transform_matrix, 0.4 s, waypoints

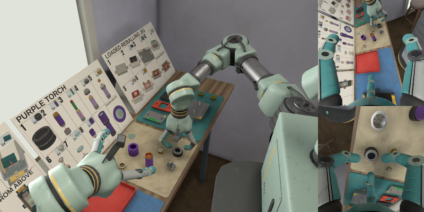R 370 -310 46, 0 0 -100, 91 -40 0, 50, tips 0 -33 134, 28 16 134, -28 16 134. L 450 21 282, -3 -80 -60, -100 0 5, 142, tips 0 82 147, 71 -41 147, -71 -41 147. Camera 233 420 794, 22 -76 -61, -96 -27 -1
right matrix: 0.404 0.915 -0.003 0.370 0.915 -0.404 -0.002 -0.310 -0.003 -0.002 -1.000 0.046; gripper: 0.050; thumb: 0.000 -0.033 0.134; index: 0.028 0.016 0.134; middle: -0.028 0.016 0.134
left matrix: 0.043 -0.999 -0.026 0.450 -0.597 -0.004 -0.802 0.021 0.801 0.050 -0.596 0.282; gripper: 0.142; thumb: 0.000 0.082 0.147; index: 0.071 -0.041 0.147; middle: -0.071 -0.041 0.147

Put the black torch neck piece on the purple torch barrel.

right matrix: 0.354 0.935 0.000 0.371 0.935 -0.354 0.001 -0.308 0.001 -0.001 -1.000 0.005; thumb: 0.000 -0.034 0.134; middle: -0.029 0.016 0.134
left matrix: 0.043 -0.999 -0.026 0.450 -0.597 -0.004 -0.802 0.022 0.801 0.050 -0.596 0.282
